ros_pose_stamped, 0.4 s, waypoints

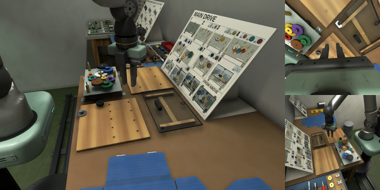R 440 -10 90, 0 1 -100, 78 -63 0, 24. Base. Camera 363 -534 362, 19 83 -53, 97 -24 -2
pose: {position: {x: 0.4404, y: -0.0101, z: 0.0897}, orientation: {x: -0.902, y: -0.431, z: -0.002, w: 0.002}}
gripper: {position: 0.0238}
base: {forward: 0.0000, left: 0.0000, turn_left: 0.000}

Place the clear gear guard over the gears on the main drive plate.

pose: {position: {x: 0.5042, y: -0.0656, z: 0.0812}, orientation: {x: -0.758, y: -0.652, z: -0.002, w: 0.001}}
